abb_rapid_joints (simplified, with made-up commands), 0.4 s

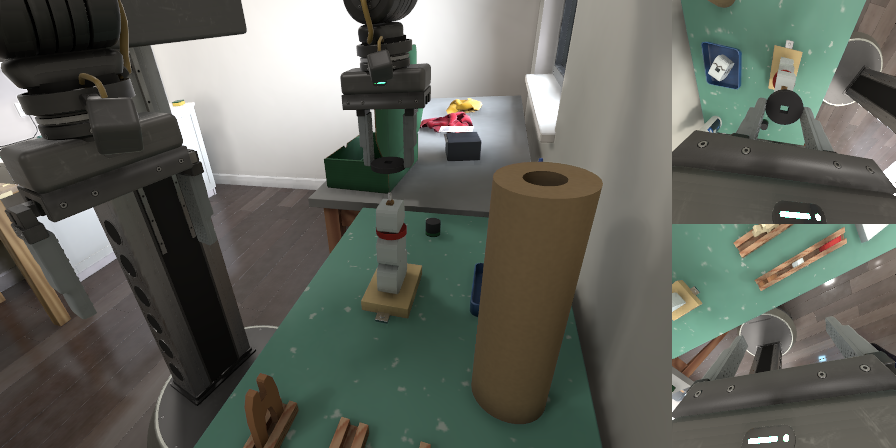R joints 83 41 -96 124 -84 -10 172, 415 -259 252, 0 0 -100, 0 -100 0, 110. L joints 93 10 -111 101 -70 -1 102, 475 81 244, 0 1 -100, -98 -21 0, 49. Torso joints 849. Base. Camera 727 -376 422, -55 69 -48, 81 57 -10
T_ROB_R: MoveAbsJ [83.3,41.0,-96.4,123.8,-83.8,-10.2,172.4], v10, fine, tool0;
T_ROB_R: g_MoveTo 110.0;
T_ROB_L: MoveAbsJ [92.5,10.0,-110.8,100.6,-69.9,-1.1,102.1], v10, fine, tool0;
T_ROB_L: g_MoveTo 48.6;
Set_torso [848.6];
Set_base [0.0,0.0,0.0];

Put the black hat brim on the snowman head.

T_ROB_R: MoveAbsJ [83.2,41.1,-96.4,123.9,-83.8,-10.2,172.4], v10, fine, tool0;
T_ROB_L: MoveAbsJ [89.7,8.7,-111.9,97.5,-68.5,-3.2,100.5], v80, fine, tool0;
T_ROB_L: g_MoveTo 39.0;
